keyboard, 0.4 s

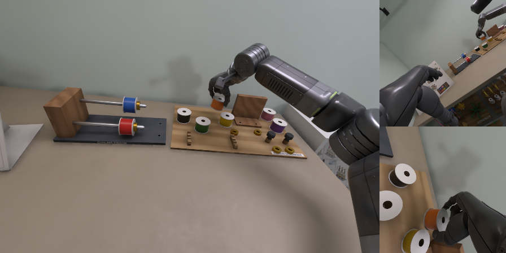R 154 275 577, 26 93 25, -64 -3 77, 32, tips 15 14 124, 15 79 125, 6 43 65, -10 41 58, -22 41 52. L -323 105 -181, 2 87 50, -3 50 -87, 96, tips 15 12 123, 21 -106 124, 4 -106 125, -13 -107 122, -28 -104 102. Base. Head -24 20. Camera 1172, 8 59 81, 99 -13 0

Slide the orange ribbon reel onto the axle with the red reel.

R> a23 r10 s35 k8 e7 j12 x14 middle 0 1 -1 ring 0 1 -1 little 0 0 -1
